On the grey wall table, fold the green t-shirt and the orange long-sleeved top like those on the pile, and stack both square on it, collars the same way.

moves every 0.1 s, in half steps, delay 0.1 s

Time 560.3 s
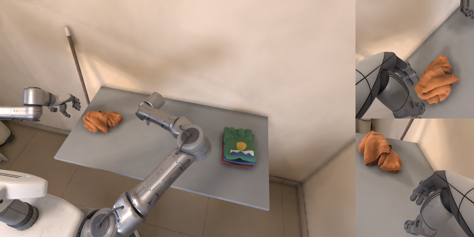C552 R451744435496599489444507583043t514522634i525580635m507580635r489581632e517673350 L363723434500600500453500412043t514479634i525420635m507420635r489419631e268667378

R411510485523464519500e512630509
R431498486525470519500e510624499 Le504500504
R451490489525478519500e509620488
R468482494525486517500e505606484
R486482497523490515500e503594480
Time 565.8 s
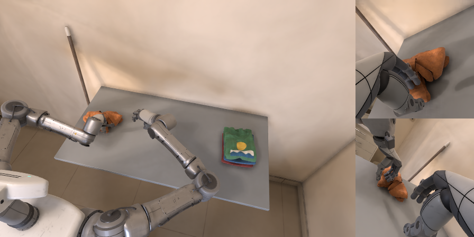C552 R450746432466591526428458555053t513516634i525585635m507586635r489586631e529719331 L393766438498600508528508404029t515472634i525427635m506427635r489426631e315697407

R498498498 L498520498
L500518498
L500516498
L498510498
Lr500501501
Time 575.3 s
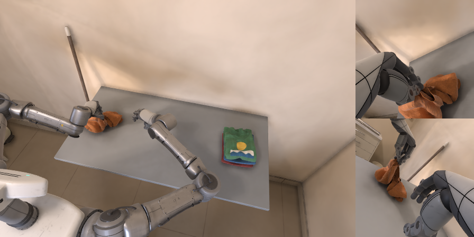C552 R451744431466590527429457556053t513516634i525585635m507586635r489586631e530717329 L391737442498598521508521403000t520445630i527441636m507441636r489448632e305679404

R509480490502504502500 L496452498512510499500t502478487e484478491
R509482490502504502500 L496452500512510501500t502478487e484476491
R509480490502504502500 L496450500512510501500t502478487e484478491
R511478491502504502500 L496450500510510501500t502478487e484482491
R509480488502504502500 L496452498510508501500t502478487e486480491
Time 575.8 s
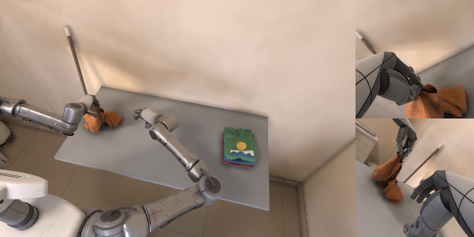C552 R453739429466589529432455557053t513516634i525585635m507586635r489586631e532716326 L391726443500595531500531405000t520445630i527441636m507441636r489448632e301674402

R507480488502504502500 L496452498512508501500t502478487e486480491
R509478488502502502500 L500448498514510499500t502478487e486484491
R511476487504502504500 L504446494516514497500t502478487e485484489
R509476484504504504500 L508444492516514495500t502478487
R511474485504504502500 L508444492516514497500t502478487
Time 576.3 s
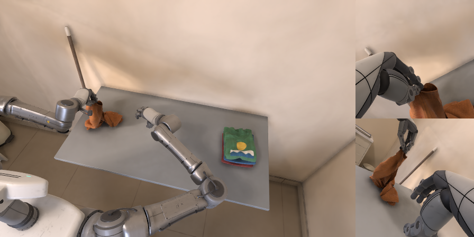C552 R456734427464588532434452558053t513516634i525585635m507586635r489586631e535714322 L391712443504591541492541409000t520445630i527441636m507441636r489448632e297669399

R511476485504504502500 L508442492516514497500t502478487
R509476484504504504500 L508444492518514495500t502478487
R509474484504504504500 L508444492518514495500t502478487e485488489
R509474484 L508444492516514497500t502478487e485486489
R511476485502504502500 L506442494516514497500t502478487e485488489
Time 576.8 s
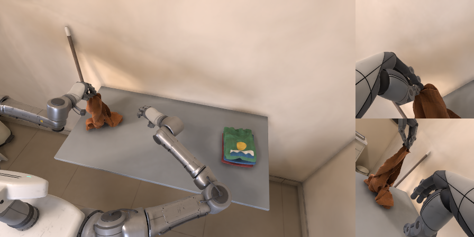C552 R459728424463585537438448559053t513516634i525585635m507586635r489586631e537712316 L394698442513583554482555418000t520445630i527441636m507441636r489448632e293665396

R511476487504504504500 L508442494518514495500t502478487e484494491
R507480486504504504500 L510446493516514495500t502478487e490492491
R503482486504502504500 L515448491514512495500t502478487
R501484486504502502500 L519448491514510495500t502478487
R501486486504502502500 L521448491514510493500t502478487
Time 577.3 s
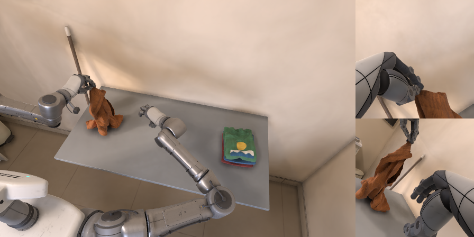C552 R461722420461583540442444559053t513516634i525585635m507586635r489586631e540709310 L398682441524574563475568431000t520445630i527441636m507441636r489448632e290662393

R501484488504504504500 L521448491512510493500t502479487
R501484488 L519448491512510493500t502479487
R501484486504502502500 L519448491514508493500t502479488e506490500
R499484486504502504500 L519448491514508495500t502478488m499513494
R499486486504504504500 L519448491514510495500t502478488
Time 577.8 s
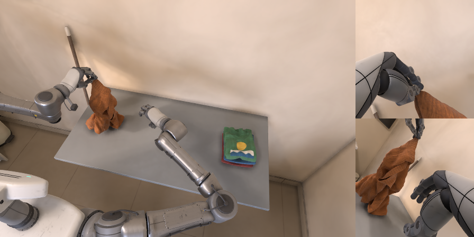C552 R462718417460580544445440559053t513516634i525585635m507586635r489586631e541709306 L404668440533564569473577442000t520445630i527441636m507441636r489448632e292659393

R501486488 L519448491512510493500t502478488
R498490492502502502500 L510466495508506494500t502478487
R498494496 L504484496t502478487r500501500
Lt502478487
Lt502478487
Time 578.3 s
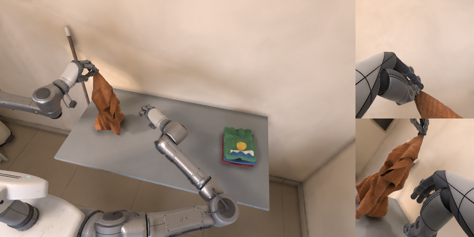C552 R463716416459579546448438559053t513516634i525585635m507586635r489586631e541709304 L408659439539558572473582449000t520445630i527441636m506441636r489448632e293659394

Lt502478487
Lt502478487
L496498498t502478487
Lt502478487
L496498496t502478487
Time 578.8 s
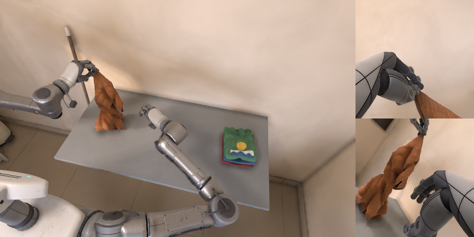C552 R463716416459579546448438559053t513516634i525585635m507586635r489586631e541709304 L408659439539558572473582449000t520445630i527441636m506441636r489449632e293659394

Lt502478487
Lt502478487
Lt502478487
Lt502478487
Lt502478487
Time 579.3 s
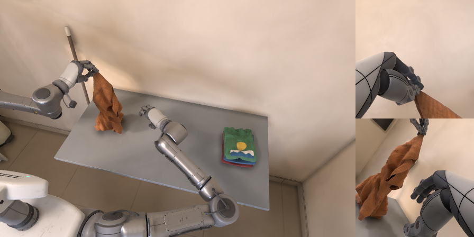C552 R463716416459579546448438559053t513516634i525585635m507586635r489586631e541709304 L408659438539558572473582449000t520445630i527441636m506441636r489449632e293659394

R496492498 L496494498t502478487
R496484498e500484504 L498484498t502478487e500484500
R498472498e500470504 L498472498t502478487e500470500
R498460498e500462504 L496460498t502478487e500464500
R498452496e500460506 L496454496t502478487e500462500
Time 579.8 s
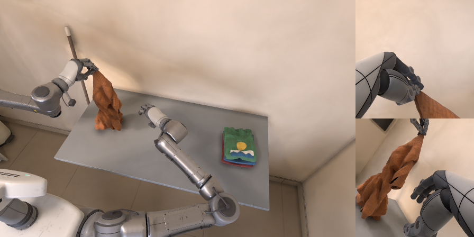C552 R462712416459579546448438559053t513516634i525585635m507586635r489586631e541703304 L408655439539558572473582449000t520445630i527441636m506441636r489449632e292654393

R498448498e500458506 L496448498t502478487e500460500
R498454498e498460506 L498454498t502478487e502462502
R498458498e498462504 L498458498t502478487e502462502
R498460498e498462504 L498458498t502478487e500462502
R498460498e498462504 L498458498t502478487e500462502
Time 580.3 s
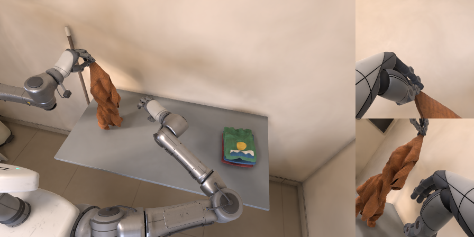C552 R462700416459579546448438559053t513516634i525585635m507586635r489586631e541692305 L408644439539558572473582449000t520445630i527441636m506441636r489449632e292642393

R498458498e498462504 L496456496t502478487e500462502
R496456498e498460506 L496456496t502478487e500462502
R496456498e498460506 L498456498t502478487e500462502
R498460498e498462504 L498460498t502478487e502464502
R498458498e500462504 L498458498t502478487e500462502
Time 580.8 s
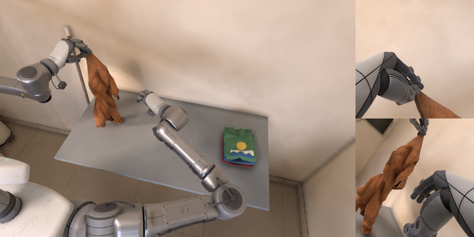C552 R462690416459579546448438559053t513516634i525585635m507586635r489586631e541683305 L408634439539558572473582449000t520445630i527441636m506441636r489449632e292634393

R498458498e498462504 L498458498t502478487e500462502
R496458496e498462504 L496458496t502478487e500462502
R496456496e498460504 L496456496t502478487e500460502
R498452498e498458506 L496452498t502478487e500458502
R498452498e498456506 L498452498t502478487e502458502
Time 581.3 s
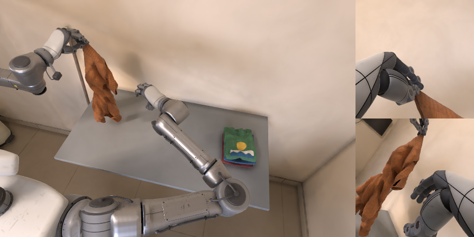C552 R462678416459579546448438559053t513516634i525585635m507586635r489586631e541670304 L408622439539558572473582449000t520445630i527441636m506441636r489449632e292620393

R498456498e500458506 L498456498t502478487e502460502
R496458498e500460506 L498458498t502478487e502462502
R498460498e498464506 L496460496t502478487e500464502
R498468498e498468504 L496468496t502478487e500468504
R496480498e498478504 L498478496t502478487e500478504
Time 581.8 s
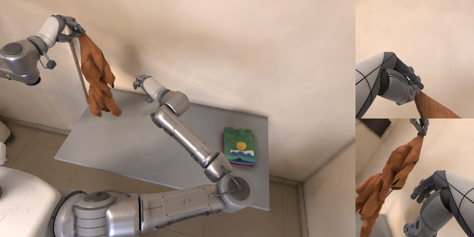C552 R463667416459579546448438559053t513516634i525585635m507586635r489586631e541660304 L408611439539558572473582449000t520445630i527441636m506441636r489449632e292610393

R496490498e498492504 L498490498t502478487e502492504
Lt502478487e500502502
Lt502478487
Lt502478487
Lt502478487
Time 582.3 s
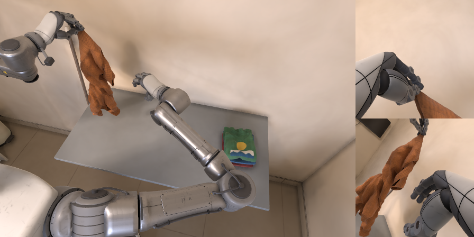C552 R463666416459579546448438559053t513516634i525585635m507586635r489586631e541659304 L408610439539558572473582449000t520445630i527441636m506441636r489449632e292609393

Lt502478487
Lt502478487
Lt502478487
Lt502478487
Lt502478487
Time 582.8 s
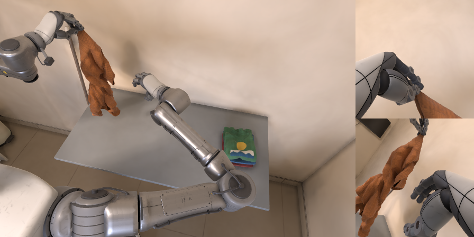C552 R463666416459579546448438559053t513516634i525585635m507586635r489586631e541659304 L408609439539558572473582449000t520445630i527441636m506441636r489449632e292609393

Lt502478487
Lt502478487
Lt502478487
Lt502478487
Lt502478487
